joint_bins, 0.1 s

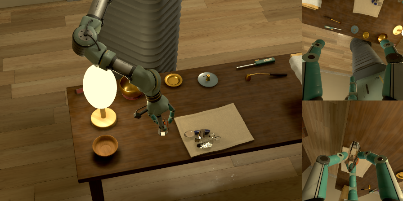R joints 46 74 -62 86 -119 67 50, 483 -527 870, 30 6 -95, -52 85 -11, 29, tips 0 -23 146, 19 11 145, -19 12 146. L joints 130 5 -97 71 -94 125 -66, 452 -28 1319, 0 0 -100, 0 -100 0, 142, tips 0 82 147, 71 -41 147, -71 -41 147. Torso joints 430. Camera 993 -1454 2244, -34 55 -76, 84 54 1

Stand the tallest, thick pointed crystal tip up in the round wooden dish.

119 137 128 125 148 118 105 26 128 128 128 128 128 128 128 128 128 128 128 128 128 128 128 128 255 128 128 128 128 128 128 128 128 128 128
